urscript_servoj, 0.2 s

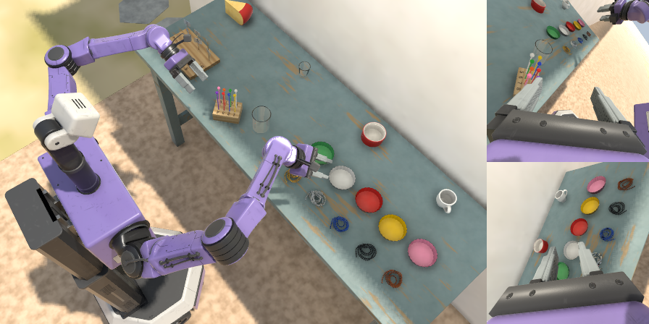R joints 138 32 37 92 58 69 101, 675 -307 256, 66 -39 -65, -72 -57 -39, 40. L joints 94 75 92 101 121 69 -50, 532 224 241, 22 -82 -52, -78 -47 42, 94. Torso joints 712. Camera 120 -680 1504, 26 38 -89, 82 -57 -1
servoj([2.4103, 0.5643, 0.6384, 1.6100, 1.0121, 1.1989, 1.7611]) # right
rq_move(147) # right
servoj([1.6426, 1.3013, 1.6045, 1.7635, 2.1136, 1.2113, -0.8704]) # left
rq_move(0) # left
set_torso([0.712])

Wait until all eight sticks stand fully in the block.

servoj([1.6444, 1.3090, 1.6049, 1.7712, 2.1156, 1.2198, -0.8735]) # left
